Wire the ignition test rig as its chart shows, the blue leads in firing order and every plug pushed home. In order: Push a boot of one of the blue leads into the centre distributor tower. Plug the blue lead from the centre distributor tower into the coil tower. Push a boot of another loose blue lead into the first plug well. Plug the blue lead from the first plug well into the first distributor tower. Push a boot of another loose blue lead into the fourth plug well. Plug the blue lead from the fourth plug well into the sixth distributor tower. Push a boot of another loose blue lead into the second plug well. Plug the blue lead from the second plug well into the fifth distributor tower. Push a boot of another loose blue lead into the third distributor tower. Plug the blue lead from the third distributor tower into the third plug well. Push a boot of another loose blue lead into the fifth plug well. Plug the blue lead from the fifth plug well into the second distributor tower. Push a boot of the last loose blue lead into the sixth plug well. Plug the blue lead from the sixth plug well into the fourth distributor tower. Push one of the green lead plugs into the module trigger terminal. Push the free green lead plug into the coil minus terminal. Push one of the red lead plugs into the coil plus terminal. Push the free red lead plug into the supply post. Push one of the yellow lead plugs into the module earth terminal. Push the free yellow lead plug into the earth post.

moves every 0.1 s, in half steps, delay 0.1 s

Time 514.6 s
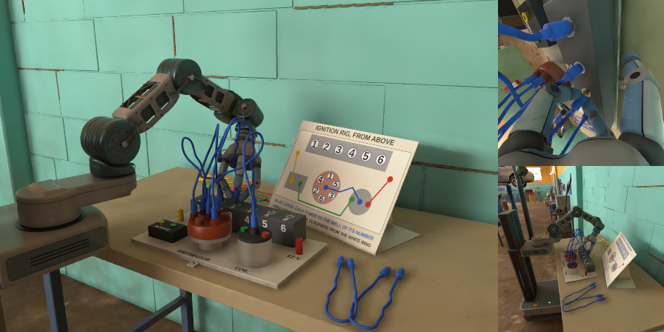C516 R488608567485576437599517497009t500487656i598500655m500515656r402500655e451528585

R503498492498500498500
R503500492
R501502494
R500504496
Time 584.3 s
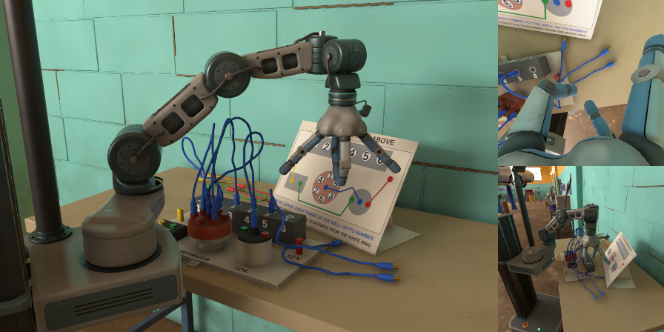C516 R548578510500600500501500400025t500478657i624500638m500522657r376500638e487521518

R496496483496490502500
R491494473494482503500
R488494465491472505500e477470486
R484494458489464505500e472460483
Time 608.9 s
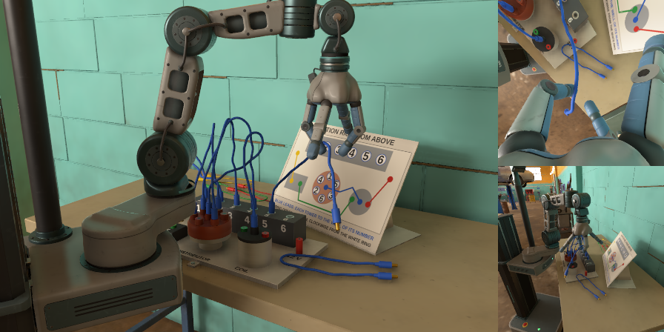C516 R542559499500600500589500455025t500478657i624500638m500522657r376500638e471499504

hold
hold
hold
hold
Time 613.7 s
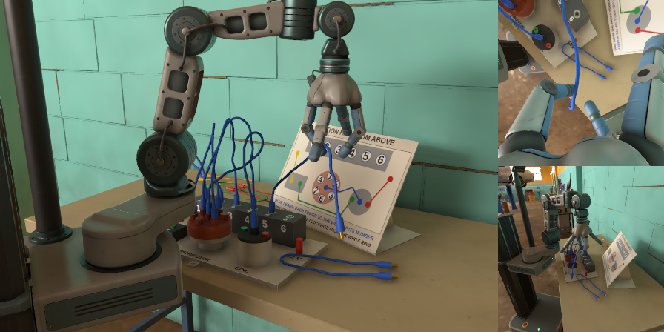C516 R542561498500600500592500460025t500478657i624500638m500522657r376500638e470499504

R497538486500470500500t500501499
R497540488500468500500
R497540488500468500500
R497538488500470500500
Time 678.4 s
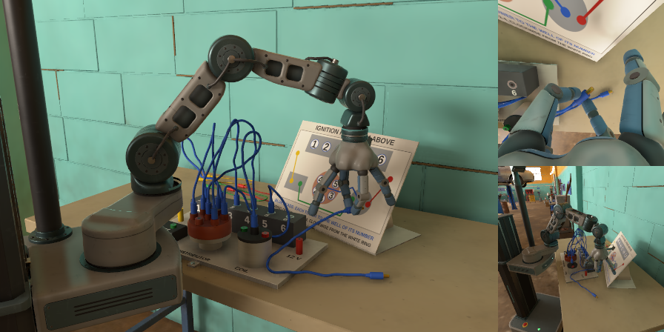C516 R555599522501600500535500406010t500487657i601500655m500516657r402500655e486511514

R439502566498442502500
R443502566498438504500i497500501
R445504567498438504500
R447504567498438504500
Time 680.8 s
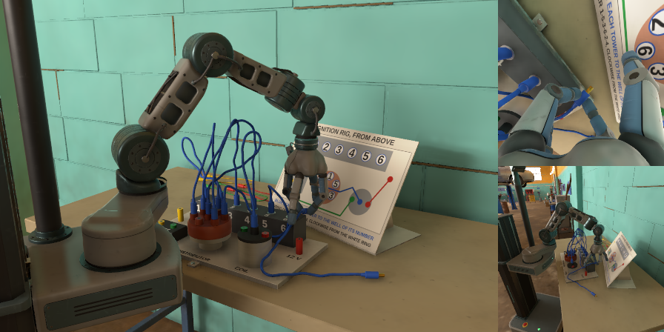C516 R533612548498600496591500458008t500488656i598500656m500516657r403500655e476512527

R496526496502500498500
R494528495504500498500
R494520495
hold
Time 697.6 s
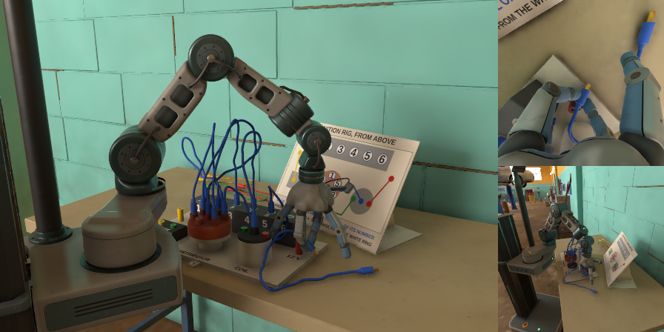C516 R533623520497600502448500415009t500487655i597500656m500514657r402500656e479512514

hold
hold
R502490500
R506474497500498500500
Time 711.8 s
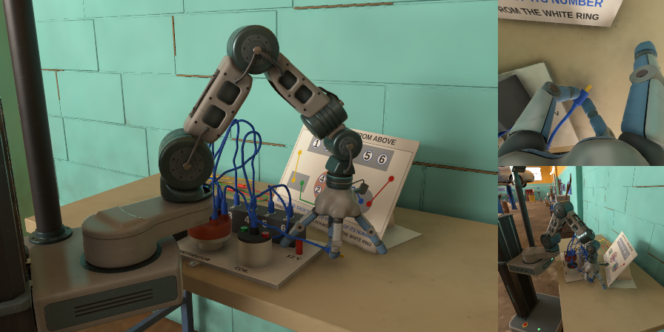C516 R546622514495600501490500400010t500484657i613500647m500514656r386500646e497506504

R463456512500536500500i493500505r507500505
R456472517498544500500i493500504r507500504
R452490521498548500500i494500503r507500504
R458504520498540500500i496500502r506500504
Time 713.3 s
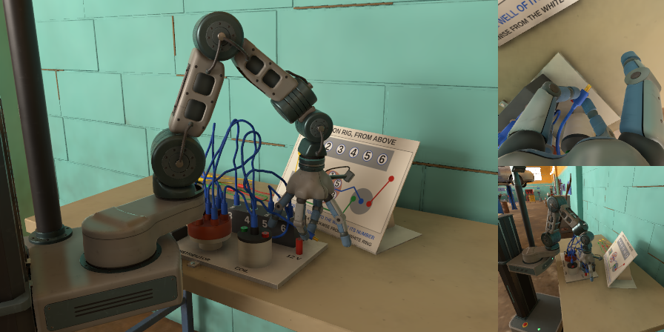C516 R532616520497600502448500415010t500485657i598500655m500514656r402500656e484501507

R502516498m500473483
R502514498
R502514498t500518489
R502514498
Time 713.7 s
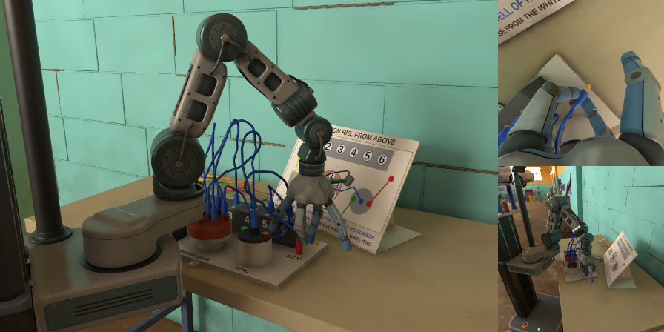C516 R533619520497600502448500414009t500485657i598500655m500513656r402500656e486502507

R500514500
R496514502
R494514503
R494516503
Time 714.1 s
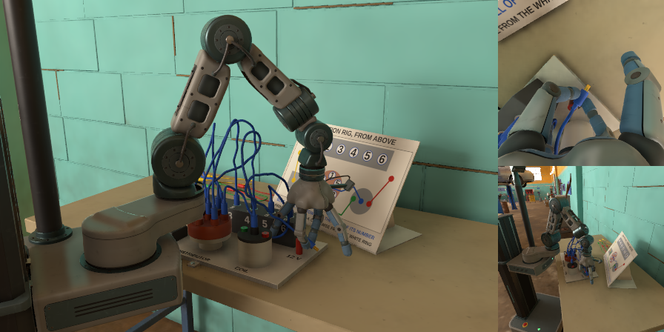C516 R533622520497600502448501415009t500485656i598500655m500513656r402500656e488503508

hold
hold
hold
R498502502
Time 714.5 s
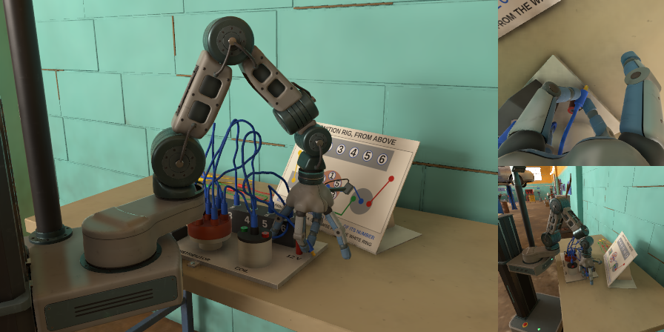C516 R532623520497600502448500415009t500486655i598500655m500514657r402500656e488504508

R498500500
R504492496
R515482490
R528470481
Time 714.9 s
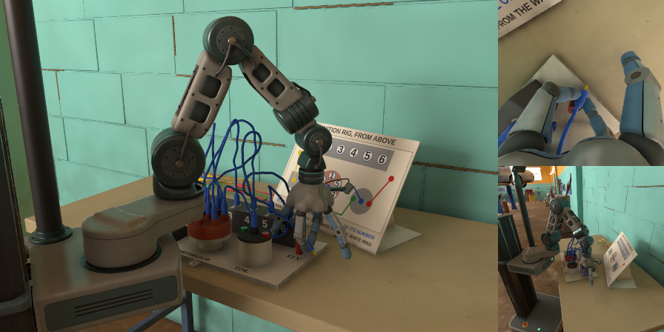C516 R533622520497600502448500414009t500486655i598500655m500514657r402500656e488503507

R541462472502502502500
R548462465502502504500
R553464459502502504500
R557468452503504506500
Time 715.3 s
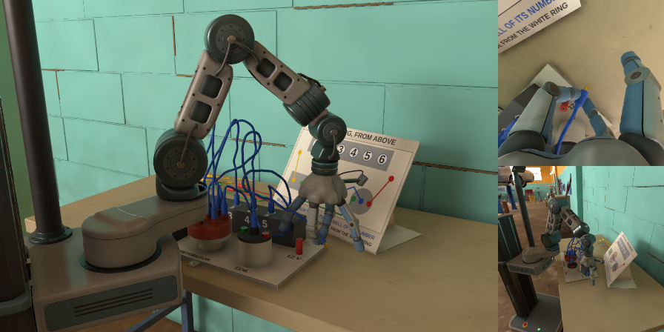C516 R542615513496600503447500415009t500486655i598500655m500514657r402500656e491503502

R560470446505506507500
R555468439507508509500
R545460438507510509500
R523450436509516509500
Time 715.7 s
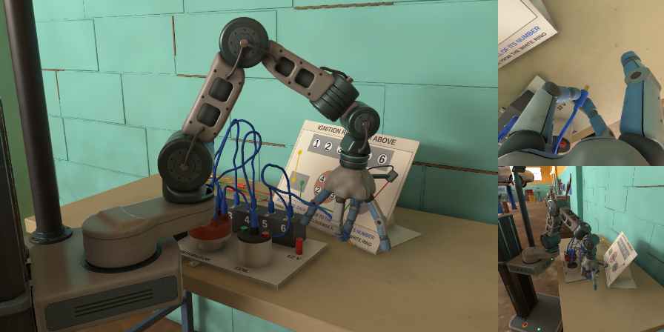C516 R553607502490599507443500418009t500486655i598500655m500514657r402500656e499505494

R498442439509520509500
R480436444511522509500
R469436448511524511500
R465438450509524511500
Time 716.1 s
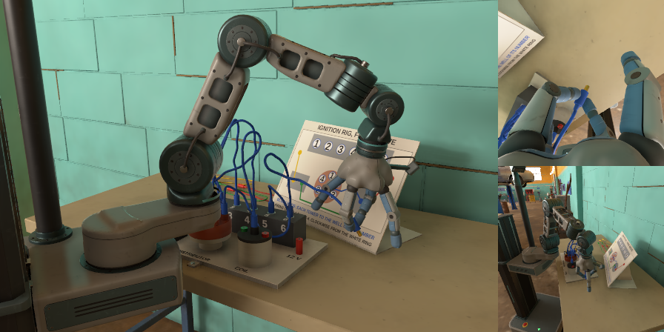C516 R552595489486598516432502427009t500486655i598500655m500514657r402500656e496502485

R465442454509524511500
R472456465507518509500
R481470474505512507500
R489486489503506506500
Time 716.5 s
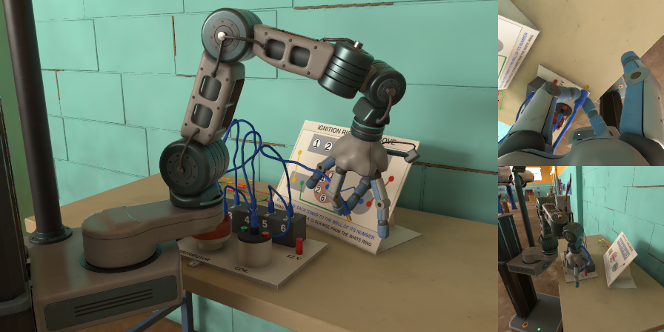C516 R546584481483596523422501438009t500486655i598500655m500514657r402500656e492501479

R496496498
hold
hold
R500500500502500500500
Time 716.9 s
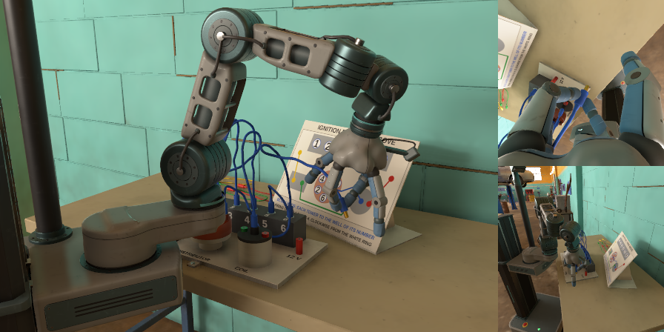C516 R545583480481595524421500439009t500486655i598500655m500514657r402500656e493501478

hold
hold
hold
hold
hold
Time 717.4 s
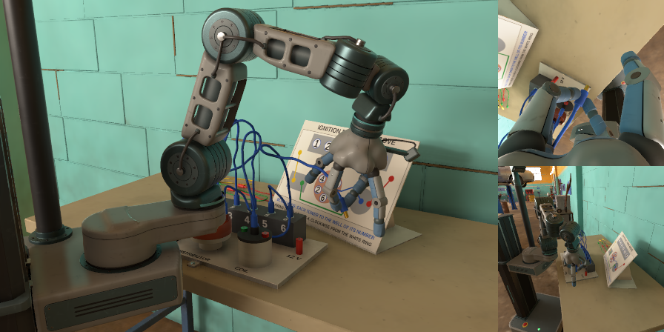C516 R545583480481595525421500439009t500486655i598500655m500514657r402500656e493501477

hold
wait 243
Re501506510
hold
Re503512512
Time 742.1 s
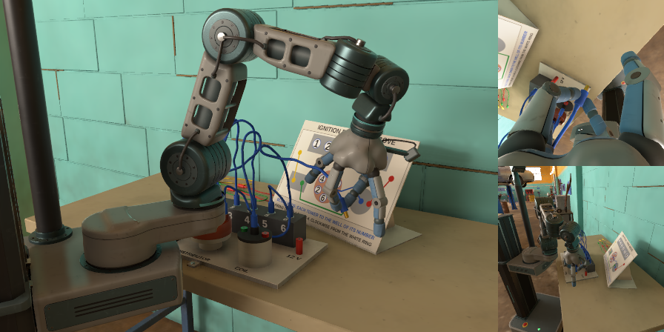C516 R545582480481595525421500439009t500486655i598500655m500514657r402500656e494501478

hold
R486500497498498500500
R473500489
R452500483496496496500e450494537
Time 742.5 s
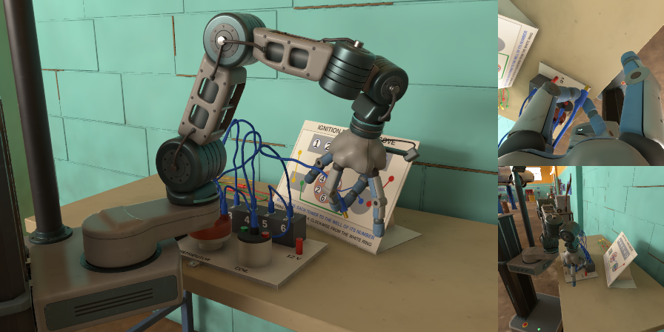C516 R543583479481595524421500439009t500486655i598500655m500514657r402500656e491502481

R432500477494492495500
R418498481492490495500
R413498483490490495500
R412500493490488495500
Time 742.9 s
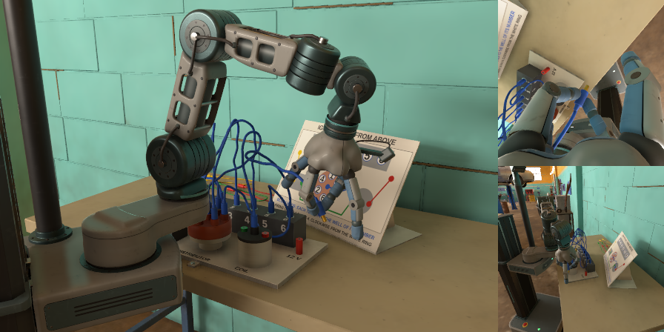C516 R529583475484597520424501435009t500486655i598500655m500514657r402500656e476499492

R411502505491486493500
R414502511491484493500
R420502516490484495500
R436502515492488497500
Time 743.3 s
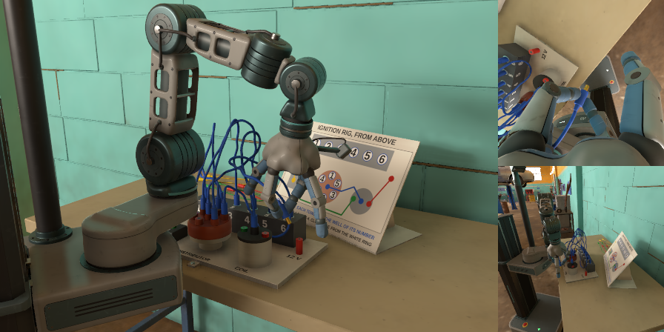C516 R510584476488598513431502427009t500486655i598500655m500514657r402500656e457497503

R455502511494492497500
R477500504
R492500501498498502500
hold
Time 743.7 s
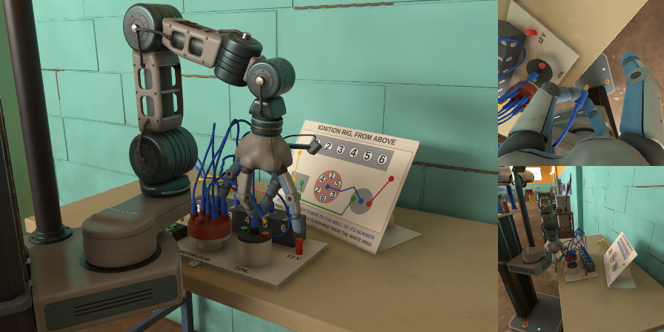C516 R502584477490599509435501424009t500486655i598500655m500514657r402500656e451497507

hold
hold
hold
R502500500
R502500502 B499500499
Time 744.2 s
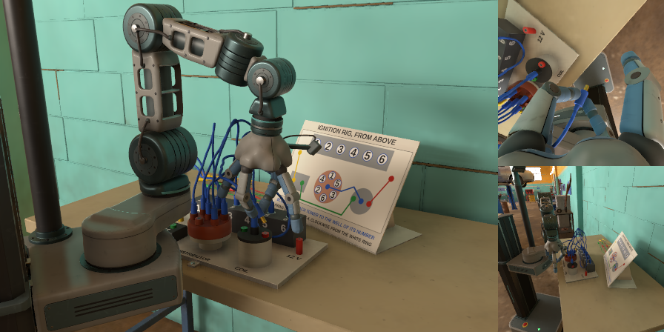C516 R502584478489599509435500424009t500486655i598500655m500514657r402500656e451497507

R504500502 B498500498
R504498502500498498500 B498500496
R506498505 B497500495
R507500507 B496500494
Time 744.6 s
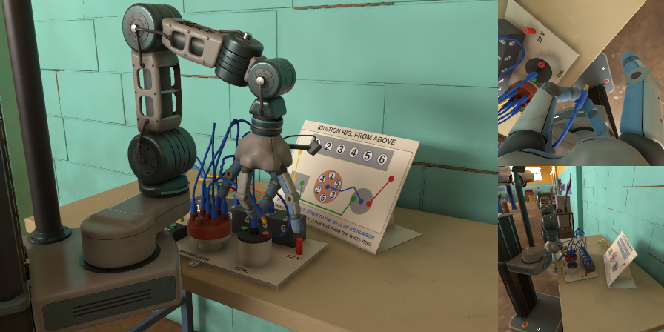C516 R503584477490599509435500424009t500486655i598500655m500514657r402500656e451497506

R509500509500498500500 B495500493
R511500511 B494500491
R511500513502496500500 B493500490
R510500515 B492500489
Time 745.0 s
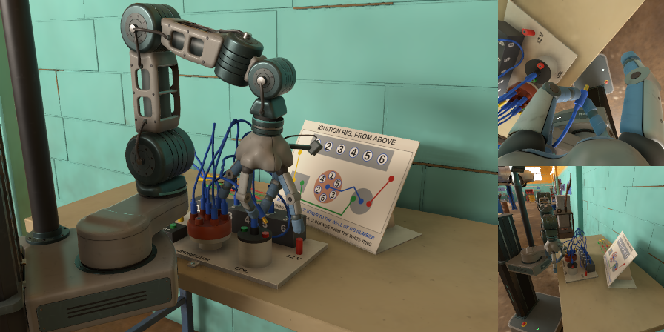C516 R503584477490599509434500425009t500486655i598500655m500514657r402500656e450497504

R512500517500496500500 B492500489
R514500520500496500500 B491500488
R516500522500494500500 B490500487
R518500522 B489500485
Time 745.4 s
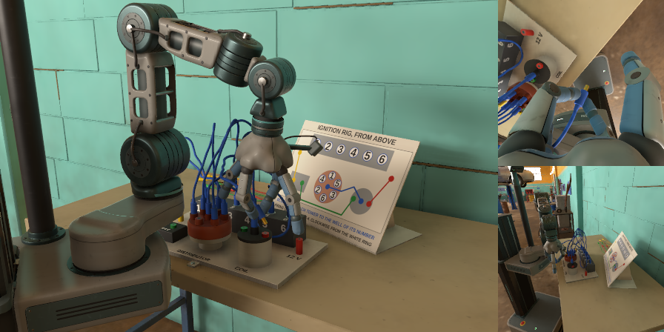C516 R503584476489599509434500425009t500486655i598500655m500514657r402500656e449497501

R520500524500494498500 B489500484
R519500526500494498500 B489500483
R519500528502494500500 B488500483
R521498530502494500500 B487500482
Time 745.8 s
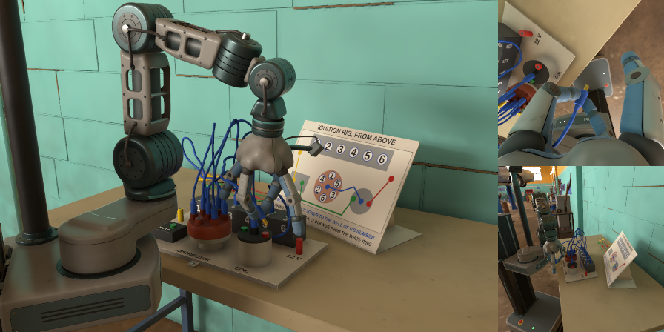C516 R503584475490599509433500426009t500486655i598500655m500514657r402500656e448497497

R521498530500492500500 B486500481
R523500533500492500500 B486500480
R523500533500492498500 B485500480
R525500533502492498500 B485500479
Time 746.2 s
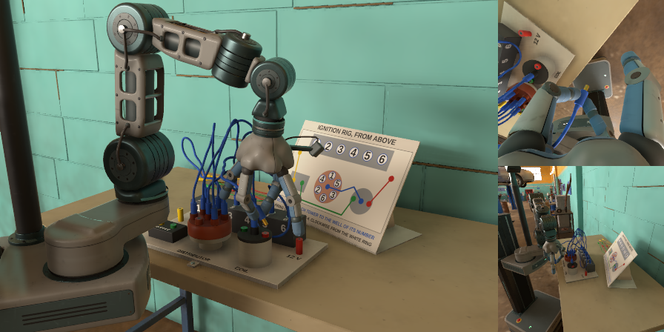C516 R503584474489599509432499426009t500486655i598500655m500514657r402500656e446497493

R525500535502492500500 B485500479
R526500537500492500500 B484500478
R526500537500490498500 B483500477
R524500537500490498500 B483500477
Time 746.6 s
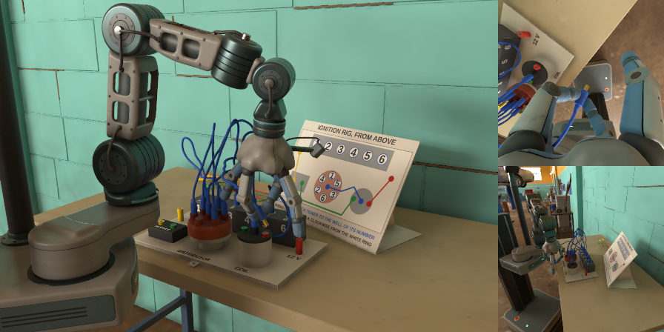C516 R503584474489599509432499427009t500486655i598500655m500514657r402500656e444498488

R526500537502492500500 B484500477
R528500541502492500500 B484500476
R528500541500490498500 B483501476
R526500541500490498500 B483501476
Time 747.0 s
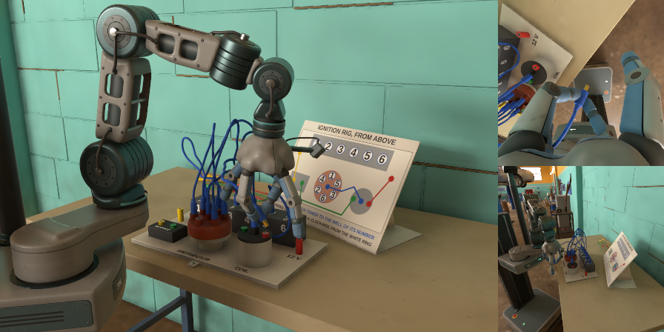C516 R503584473489599509432500427009t500486655i598500655m500514657r402500656e443498484

R528500541500490500500 B483500478
R530500543502490500500 B483500478
R526500543502490500500 B483501476
R526500539500490498500 B483501475
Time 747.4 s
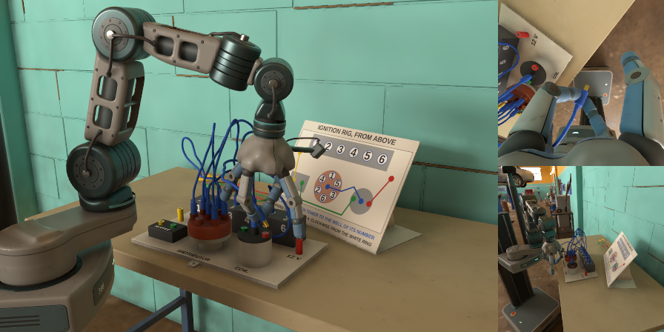C516 R503584473489599509432500427009t500486655i598500655m500514657r402500656e443500480

R528500537500490498500 B483501478
R526500543502490498500 B483500479
R524500543502490500500 B483500478
R526500541500490500500 B484500477
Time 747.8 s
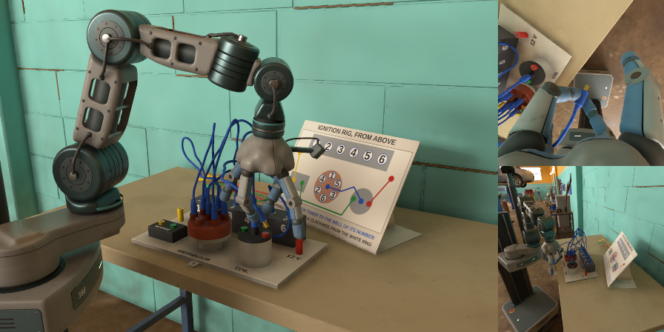C516 R503584472490599509432500427009t500486655i598500655m500514657r402500656e442501477

R526500537500492500500 B484501477
R526500537500492500500 B484500479
R522500537502490498500 B485500480
R522500541502490498500e517514514 B485500480
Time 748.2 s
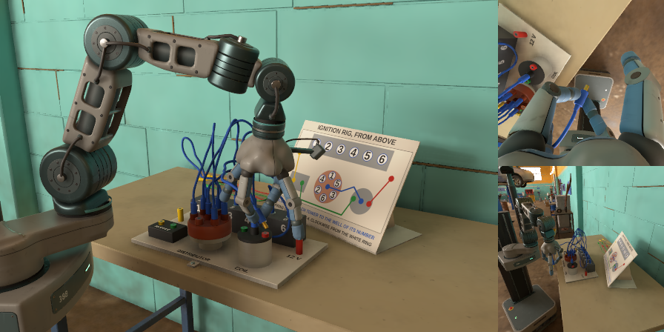C516 R503584472489599509432499427009t500486655i598500655m500514657r402500656e441503474

R524500537500492498500 B486500479
R520500536500492500500 B486500481
R520500536500492500500 B487500482
R521500534502492500500 B487500482
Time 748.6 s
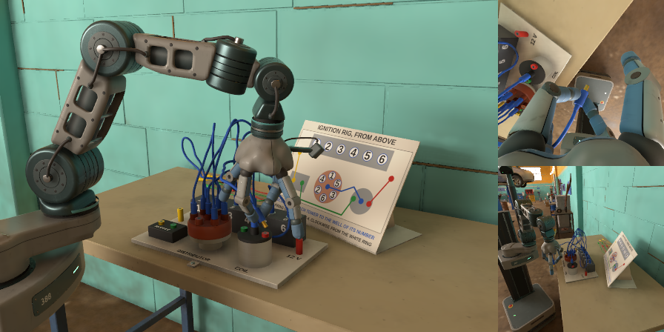C516 R503584472489599509432499427009t500486655i598500655m500514657r402500656e440506473

R519500532502492498500 B488500483
R517500530500492498500 B489500484
R517500530500492500500 B489500485
R517500530500494500500 B490500487
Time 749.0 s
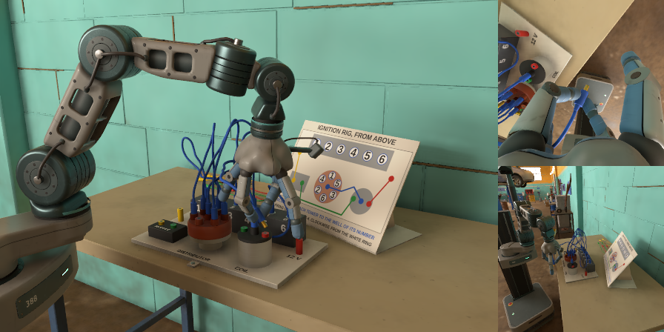C516 R502584472490599509432500426009t500486655i598500655m500514657r402500656e439508471

R513500526502494500500 B491500487
R513500526502494500500 B491500488
R512502523500494500500 B492500489
R510500523 B493500491
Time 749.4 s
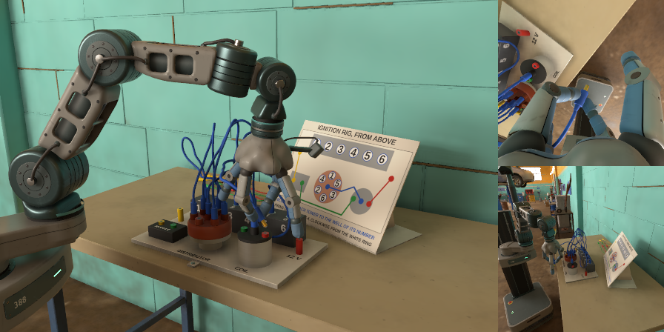C516 R502584473489599509433500426009t500486655i598500655m500514657r402500656e439509469

R508500521500496498500 B494500492
R506500517502496498500 B495500493
R506500517502496500500 B495500494
R507500513500496500500 B496500495
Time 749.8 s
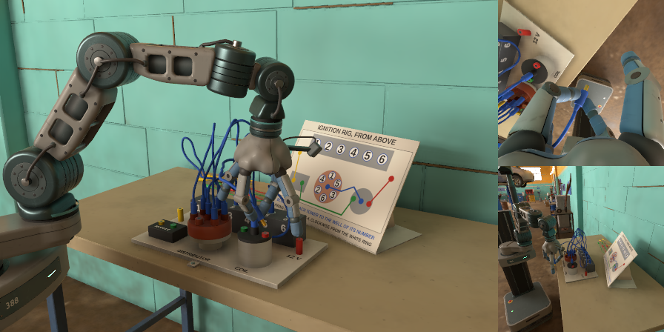C516 R502584474490599509433500426009t500486655i598500655m500514657r402500656e439510469

R503500510500496500500 B497500496
R501500510 B498500497
R501500508
R501500510500498500500
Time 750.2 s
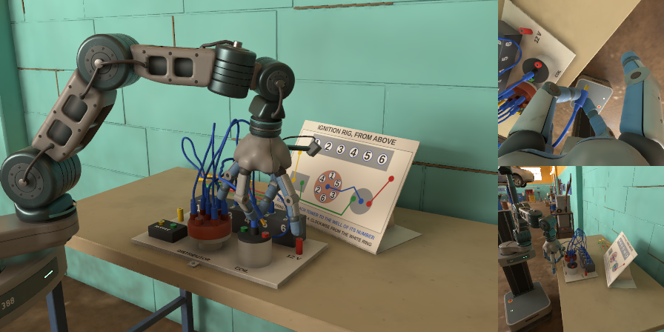C516 R502584475490599509434500425009t500486655i598500655m500514657r402500656e439511469

R503500510 B500500501
R503500508500498500500 B500500502
B500500504
B500500505
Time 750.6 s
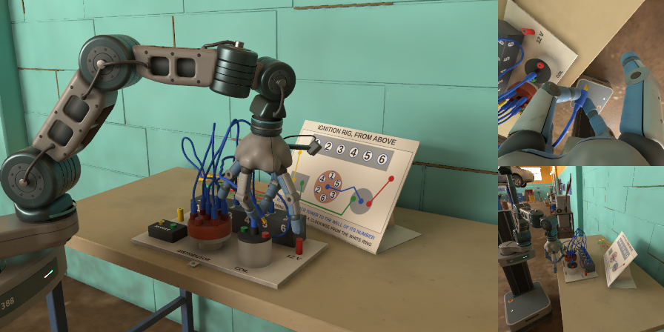C516 R502584477490599509435500424009t500486655i598500655m500514657r402500656e440511470

R500500498 B500500505
R501500494 B500500505
R501500488 B500500506
R501498488500502500500 B500500507
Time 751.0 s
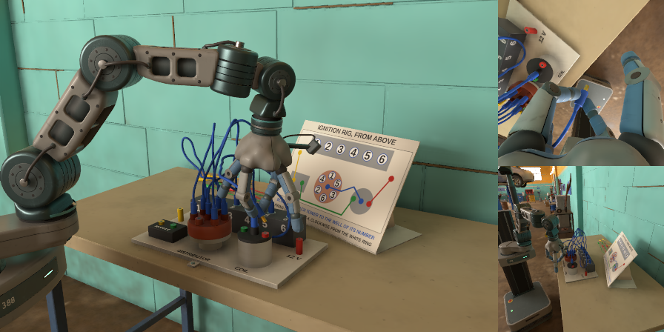C516 R502584479489599509436500423009t500486655i598500655m500514657r402500656e439511471

R501498488 B500500508
R501500486500502500500 B500500509
R502500482500504500500 B500500509
R502500480500504500500 B500500510
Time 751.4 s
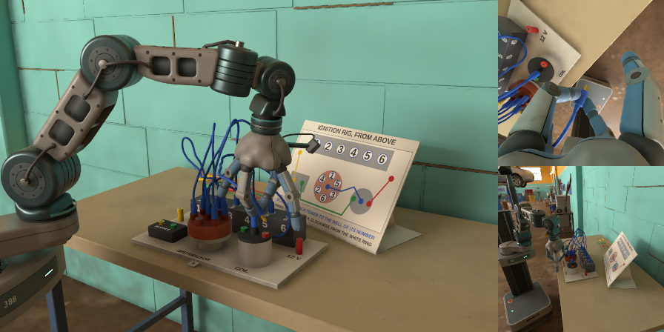C516 R502584480489599509437500423009t500486655i598500655m500514657r402500656e439511471

R502500478500504500500 B500500510
R502500480500504500500 B500500511
R502500478500504500500 B500500512
R504500476500504500500 B500500513
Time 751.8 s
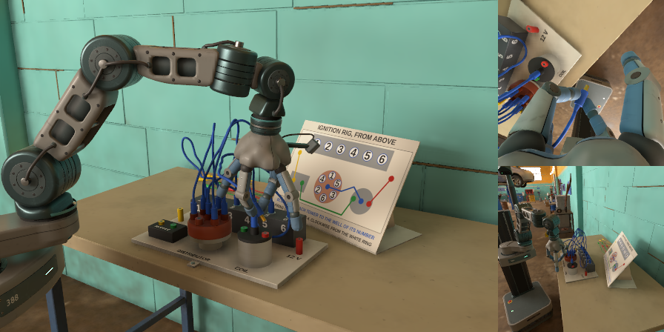C516 R502584480489599508436500423009t500486655i598500655m500514657r402500656e439511472

R505498474500504500500 B500500514
R505498472500506500500 B500500514
R503500470500506500500 B500500515
R503500468502506500500 B500500516
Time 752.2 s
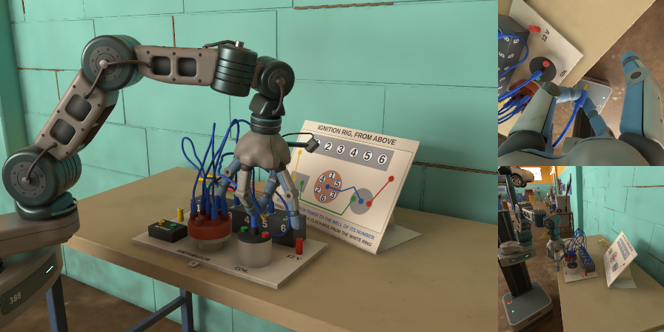C516 R502584482489599508437500423009t500486655i598500655m500514657r402500656e439511473

R505500468502506500500 B500500516
R506500466500506500500 B500500516
R504500464500506500500 B500500517
R504498464500506500500 B500500519
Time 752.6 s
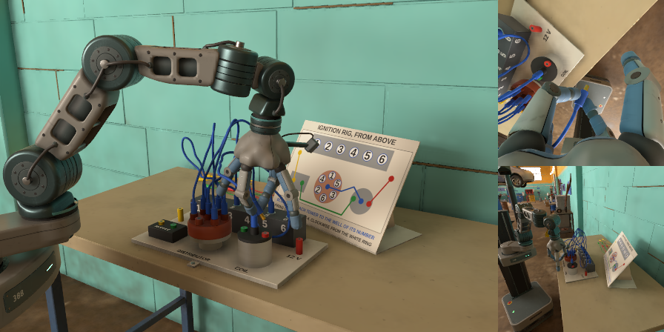C516 R502584482489599509437500422009t500486655i598500655m500514657r402500656e439511474

R506500462500506500500 B500500519
R506500460500506500500 B500500519
R506500460500508500500 B500500520
R506498458500508500500 B500500520
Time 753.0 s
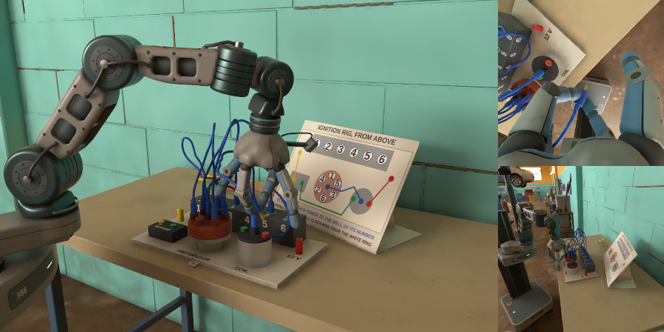C516 R501584483489599509438500421009t500486655i598500655m500514657r402500656e439511475

R507500456500508500500e504508482 B500500521
R507500454500508500500 B500500521
R507500456500508500500 B500500522
R509498455500508500500 B500500522
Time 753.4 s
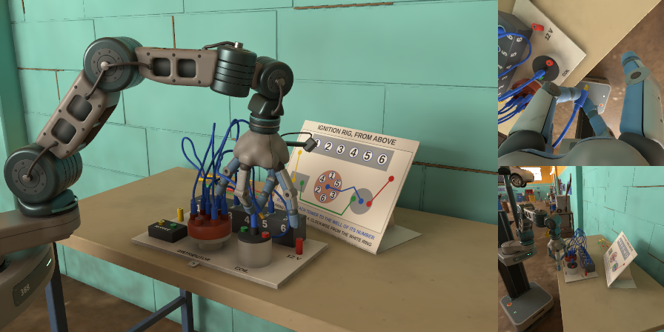C516 R501584484489599509438500421009t500486655i598500655m500514657r402500656e439512476

R509500453500508500500 B500500522
R507500452500508500500 B500500522
R507500450500508500500 B501500523
R507498450500508500500 B501500524
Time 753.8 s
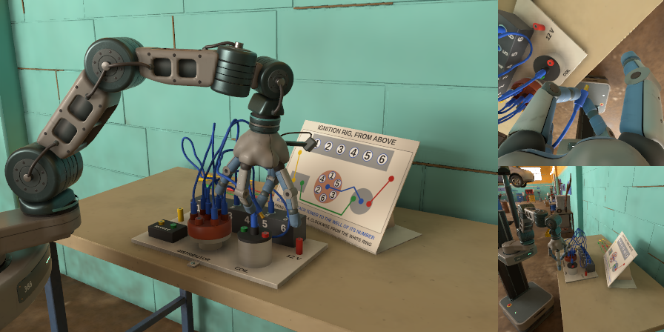C516 R501584484489599509439500421009t500486655i598500655m500514657r402500656e439512477

R509500451500510500500 B500500524
R507498450500510500500 B499500524
R507498448500510498500 B500500524
R509500449500510500500 B500500524
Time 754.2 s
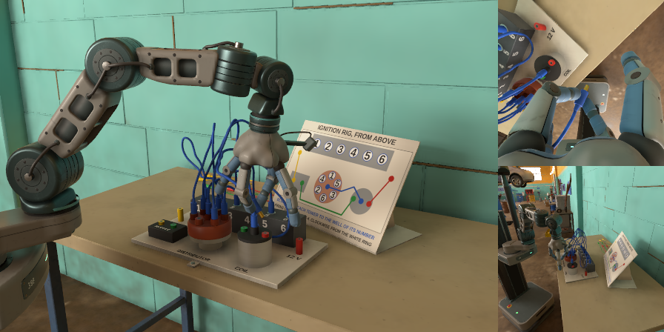C516 R501584485489599509439500421009t500486655i598500655m500514657r402500656e439512478

R509500449498510500500 B500500525
R510500447498508500500 B500500525
R507498448500508500500 B500500525
R510500447500510500500 B500500525
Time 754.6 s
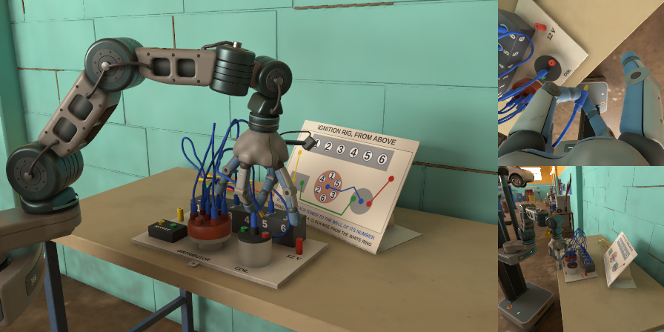C516 R501584486489599508440500420009t500486655i598500655m500514657r402500656e439513480

R510500445500510500500 B500500525
R510500447500510500500 B500500525
R510500447500510500500e511508471 B500500525
R510500445500510500500e511508471 B500500525
